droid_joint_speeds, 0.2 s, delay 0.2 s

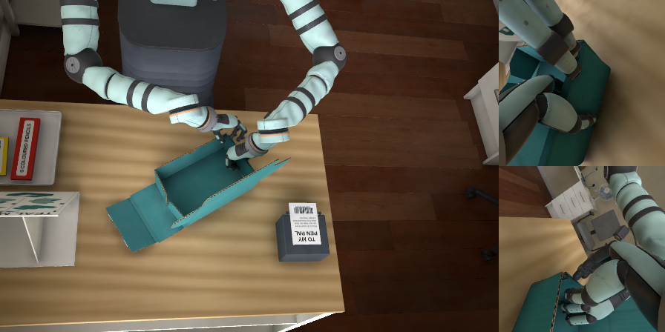R joints 61 12 -48 82 89 -67 -30, 468 151 85, 19 26 -95, -24 95 22, 20, tips 13 19 105, 16 44 101, 4 60 105. L joints 53 49 -46 90 101 -85 -24, 519 185 25, 8 25 -97, -4 97 24, 5, tips 15 -31 104, 18 -52 106, 3 -46 105. Torso joints 208. Base. Camera 1066 -64 1221, -40 21 -89, 7 98 19

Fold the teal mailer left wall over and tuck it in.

[0.00, 0.00, 0.00, 0.00, 0.00, 0.00, 0.00, 0.67, 0.000, 0.000, 0.000, 0.003, 0.030, 0.006, 0.000, 0.000, 0.000, -0.02, 0.01, 0.02, 0.03, -0.02, 0.04, 0.03, 1.00, 0.006, 0.013, 0.006, 0.001, -0.011, 0.004, 0.000, 0.000, 0.000, 0.000, 0.000, 0.000, 0.00]
